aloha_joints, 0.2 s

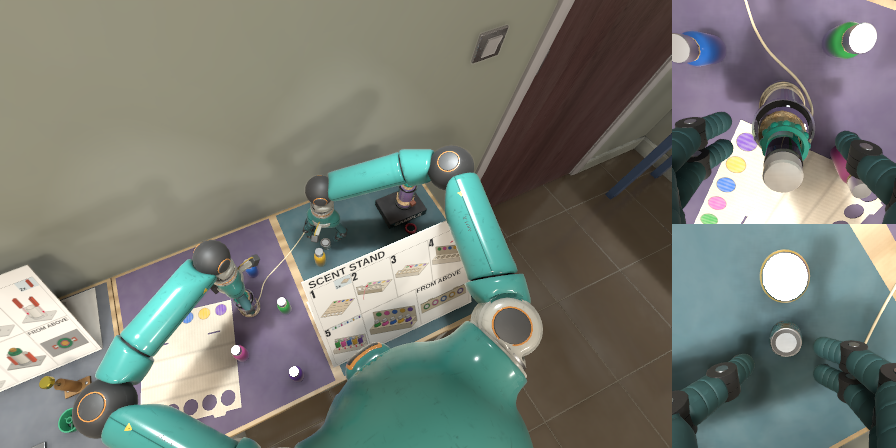R joints 117 50 -102 90 106 -68 15, 531 -118 61, 0 0 -100, 72 70 0, 44, tips 0 -31 146, 12 30 147, -12 30 147. L joints 99 63 -68 106 -85 92 -110, 477 166 121, 0 1 -100, -100 -8 0, 78, tips 0 48 146, 12 -47 146, -12 -47 147. Torso joints 435. Base. Camera 81 98 1022, 42 -24 -87, -54 -84 -3
[1.726, 1.096, -1.192, 1.858, -1.491, 1.601, -1.916, 0.62, 0.000, 0.048, 0.146, 0.012, -0.047, 0.146, -0.012, -0.047, 0.147, 2.039, 0.880, -1.781, 1.571, 1.842, -1.194, 0.258, 0.35, 0.000, -0.031, 0.146, 0.012, 0.030, 0.147, -0.012, 0.030, 0.147, 0.435, 0.000, 0.000, 0.000]

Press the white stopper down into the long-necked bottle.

[1.683, 1.084, -1.211, 1.863, -1.537, 1.563, -1.913, 0.62, 0.000, 0.048, 0.146, 0.012, -0.047, 0.147, -0.012, -0.047, 0.147, 2.039, 0.880, -1.781, 1.571, 1.842, -1.194, 0.258, 0.35, 0.000, -0.031, 0.146, 0.012, 0.030, 0.147, -0.012, 0.030, 0.147, 0.435, 0.000, 0.000, 0.000]
